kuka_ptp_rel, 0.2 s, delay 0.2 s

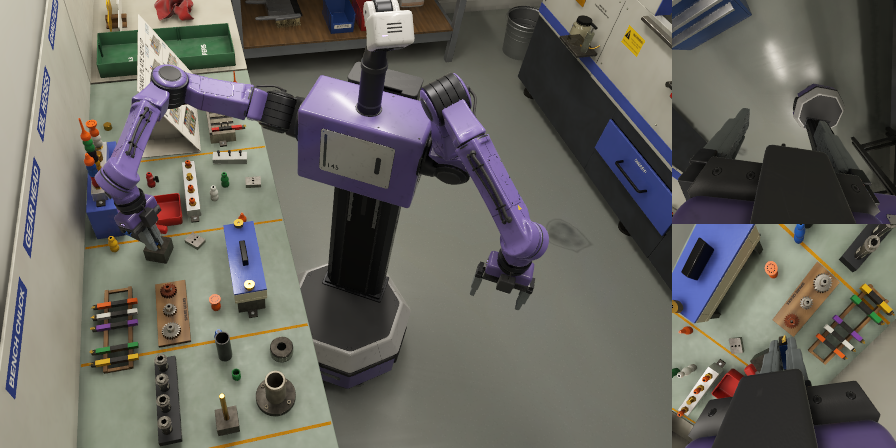R joints 135 69 45 91 -31 -99 -37, 512 -393 193, 3 26 -97, 99 -13 -1, 11. L joints 161 -14 -43 116 47 -73 -32, 384 431 243, 0 0 -100, 0 -100 0, 94. Torso joints 770. Base. Camera 1222 269 1351, -62 -17 -76, -34 94 6

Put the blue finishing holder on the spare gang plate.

R: PTP_REL {A1 -0.69, A2 -1.02, A3 0.09, A4 -0.75, A5 0.28, A6 0.48, A7 -0.31}
R: GRIP(0.5)
L: PTP_REL {A1 -0.84, A2 0.63, A3 0.05, A4 -0.89, A5 0.02, A6 -0.01, A7 0.19}
SET_base({forward -44.0, left 1.7, turn_left -4.67})
